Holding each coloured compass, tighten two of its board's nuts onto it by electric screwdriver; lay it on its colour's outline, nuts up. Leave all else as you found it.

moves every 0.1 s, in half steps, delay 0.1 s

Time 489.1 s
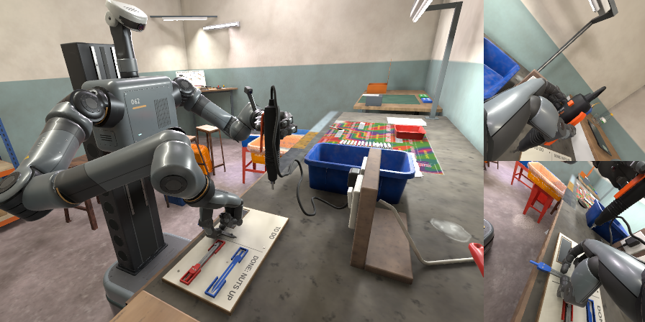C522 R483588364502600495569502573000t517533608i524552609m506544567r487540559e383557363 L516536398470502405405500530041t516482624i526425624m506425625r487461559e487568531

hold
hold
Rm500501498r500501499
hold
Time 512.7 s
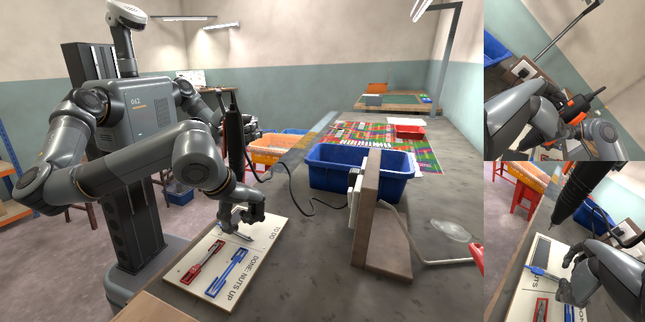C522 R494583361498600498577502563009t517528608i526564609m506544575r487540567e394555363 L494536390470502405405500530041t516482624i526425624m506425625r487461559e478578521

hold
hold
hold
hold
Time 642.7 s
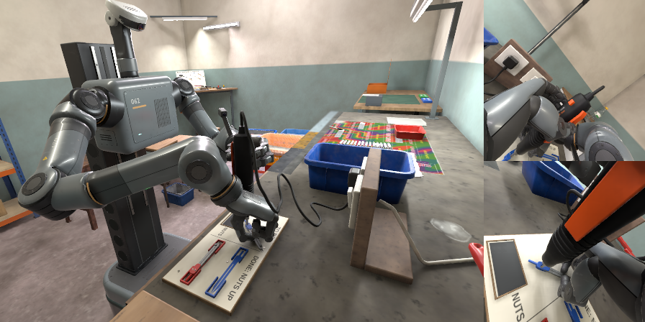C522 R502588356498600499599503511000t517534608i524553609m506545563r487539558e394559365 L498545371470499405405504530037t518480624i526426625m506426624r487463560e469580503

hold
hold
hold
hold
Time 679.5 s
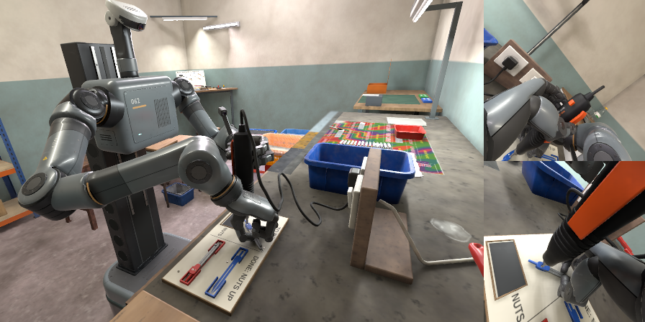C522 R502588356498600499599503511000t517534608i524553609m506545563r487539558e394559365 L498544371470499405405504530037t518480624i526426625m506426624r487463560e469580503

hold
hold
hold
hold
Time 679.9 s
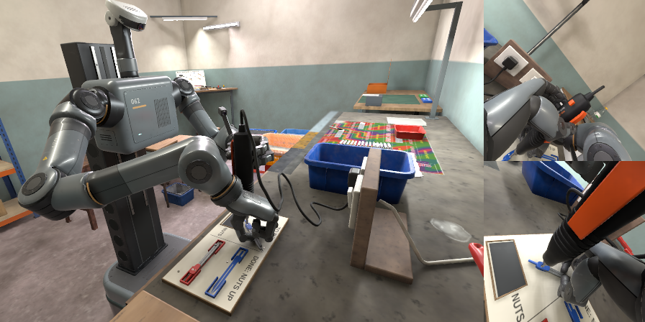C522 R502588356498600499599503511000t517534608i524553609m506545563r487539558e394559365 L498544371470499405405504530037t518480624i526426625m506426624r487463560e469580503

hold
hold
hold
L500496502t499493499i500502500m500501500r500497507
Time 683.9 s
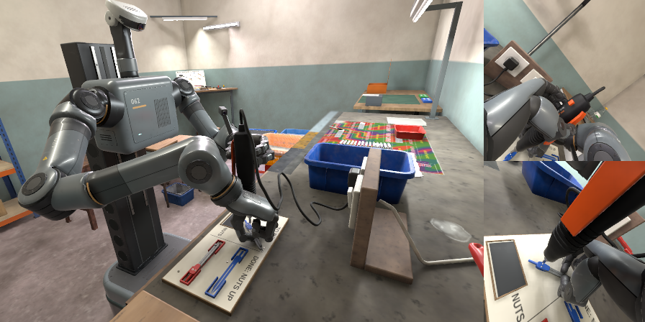C522 R502588356498600499599503511000t517534608i524553609m506545563r487539558e394559365 L499544372470499405405504530041t517481624i526424625m506424625r487462559e469580504

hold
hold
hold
L496498502
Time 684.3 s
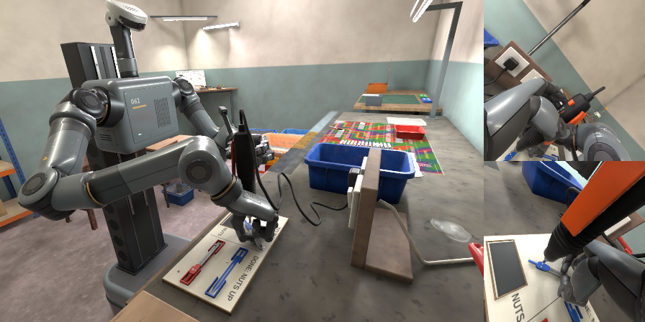C522 R502588356498600499599503511000t517534608i524553609m506545563r487539558e394559365 L499544372470499405405504530041t517481624i526424625m506424625r487462559e469580504

L494498503
L492498505
L492498505
hold
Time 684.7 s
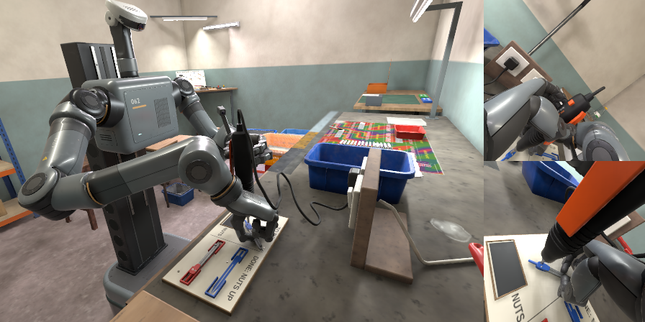C522 R502588356498600499599503511000t517534608i524553609m506545563r487539558e394559365 L497544373470499405405504530041t517481624i526424625m506424625r487462559e469581505

L498498502
hold
hold
hold
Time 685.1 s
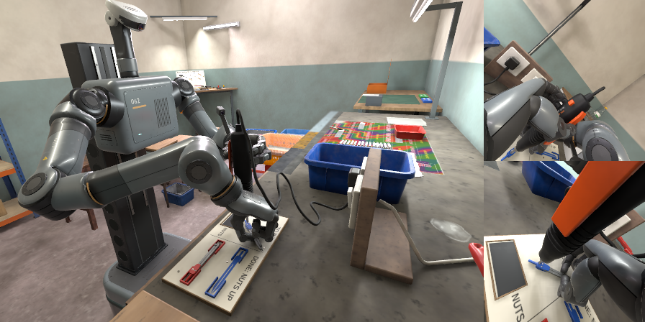C522 R502588356498600499599503511000t517534608i524553609m506545563r487539558e394559365 L497544373470499405405504530041t517481624i526424625m506424625r487462559e468581505

hold
hold
hold
hold
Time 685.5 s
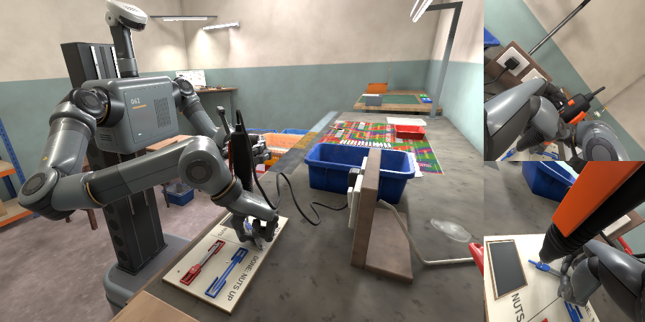C522 R502588356498600499599503511000t517534608i524553609m506545563r487539558e394559365 L497544373470499405405504530041t517481624i526424625m506424625r487462559e468581505

hold
hold
hold
hold
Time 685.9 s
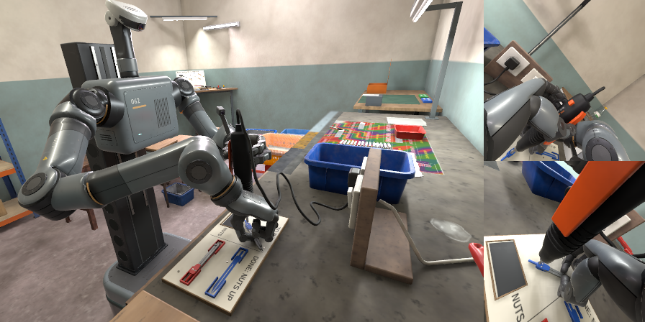C522 R502588356498600499599503511000t517534608i524553609m506545563r487539558e394559365 L497544373470499405405504530041t517481624i526424625m506424625r487462559e468581505

hold
hold
hold
hold
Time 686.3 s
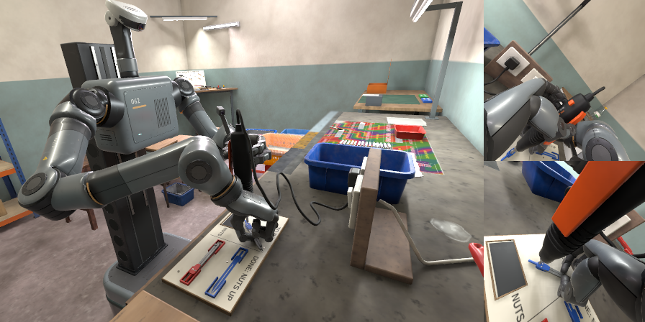C522 R502588356498600499599503511000t517534608i524553609m506545563r487539558e394559365 L497544373470499405405504530041t517481624i526424625m506424625r487462559e468581505

hold
hold
hold
hold
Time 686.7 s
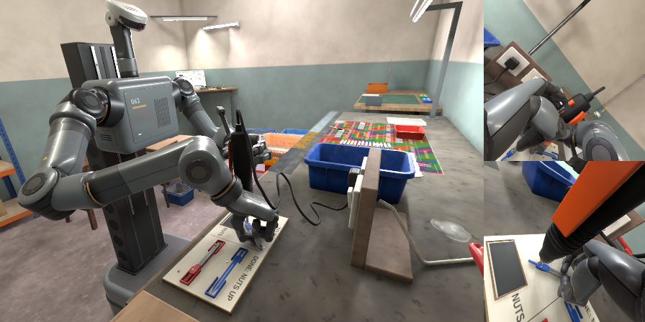C522 R502588356498600499599503511000t517534608i524553609m506545563r487539558e394559365 L497544373470499405405504530041t517481624i526424625m506424625r487462559e468581505

L500500500
hold
L500500500
hold
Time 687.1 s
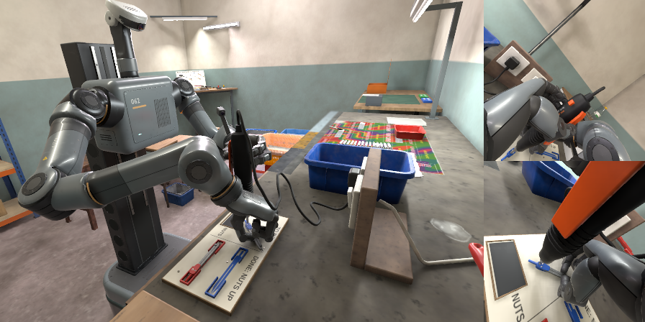C522 R502588356498600499599503511000t517534608i524553609m506545563r487539558e394559365 L497544373470499405405504530041t517481624i526424625m506424625r487462559e468581505

L498500502
hold
hold
L500498500
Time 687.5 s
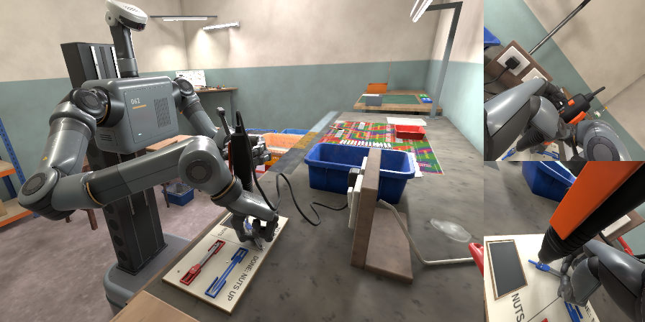C522 R502588356498600499599503511000t517534608i524553609m506545563r487539558e394559365 L497545373470499405405504530041t517481624i526424625m506424625r487462559e468581505

hold
hold
hold
L500500500
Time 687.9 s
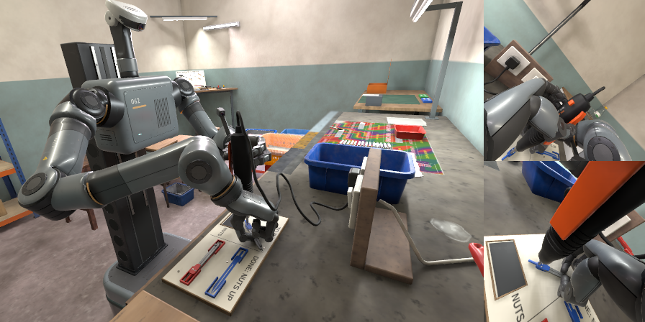C522 R502588356498600499599503511000t517534608i524553609m506545563r487539558e394559365 L497545373470499405405504530041t517481624i526424625m506424625r487462559e468581505

hold
hold
hold
hold
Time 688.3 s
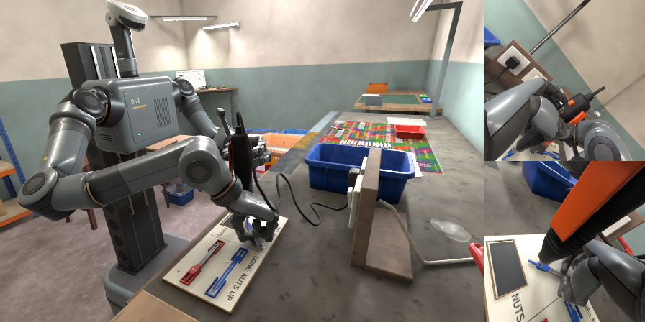C522 R502588356498600499599503511000t517534608i524553609m506545563r487539558e394559365 L497545373470499405405504530041t517481624i526424625m506424625r487462559e468581505

hold
L498500502
hold
L500498500
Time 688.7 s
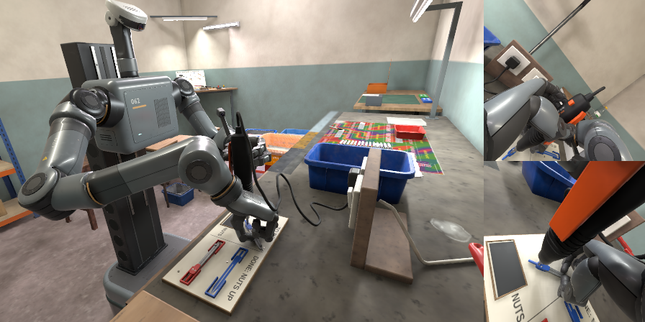C522 R502588356498600499599503511000t517534608i524553609m506545563r487539558e394559365 L497545373470499405405504530041t517481624i526424625m506424625r487462559e468581505

hold
hold
hold
hold
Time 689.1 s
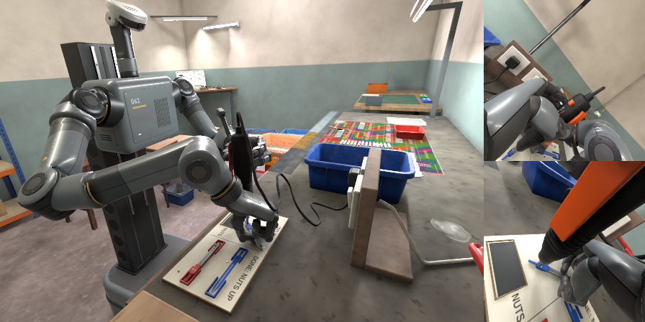C522 R502588356498600499599503511000t517534608i524553609m506545563r487539558e394559365 L497545373470499405405504530041t517481624i526424625m506424625r487462559e468581505

hold
hold
hold
hold
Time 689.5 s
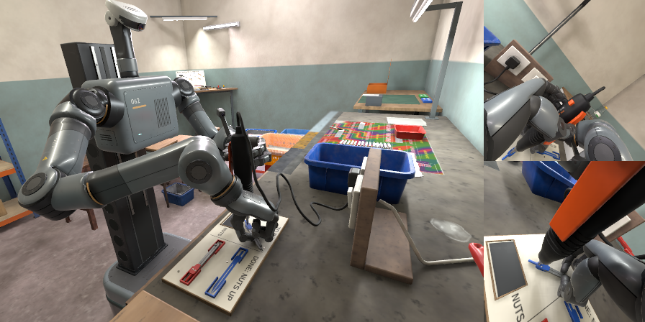C522 R502588356498600499599503511000t517534608i524553609m506545563r487539558e394559366 L497545373470499405405504530041t517481624i526424625m506424625r487462559e468581505

hold
hold
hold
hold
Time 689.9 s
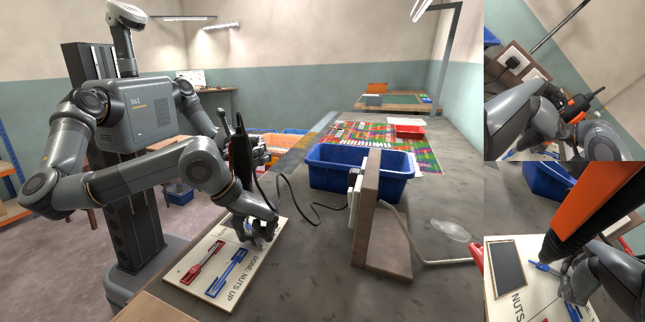C522 R502588356498600499599503511000t517534608i524553609m506545563r487539558e394559366 L497545373470499405405504530041t517481624i526424625m506424625r487462559e468581505

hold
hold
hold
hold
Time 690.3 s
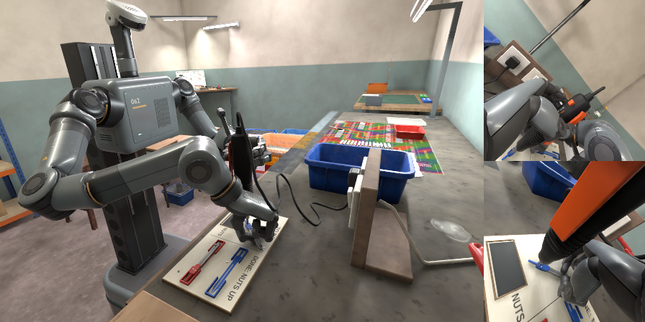C522 R502588356498600499599503511000t517534608i524553609m506545563r487539558e394559366 L497545373470499405405504530041t517481624i526424625m506424625r487462559e468581505

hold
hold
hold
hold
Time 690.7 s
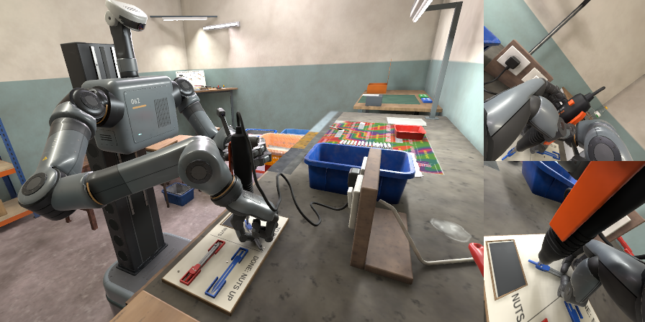C522 R502588356498600499599503511000t517534608i524553609m506545563r487539558e394559366 L497545373470499405405504530041t517481624i526424625m506424625r487462559e468581505

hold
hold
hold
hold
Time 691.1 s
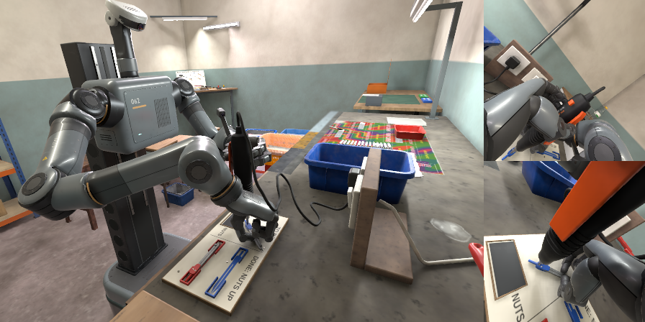C522 R502588356498600499599503511000t517534608i524553609m506545563r487539558e394559365 L497545373470499405405504530041t517481624i526424625m506424625r487462559e468581505

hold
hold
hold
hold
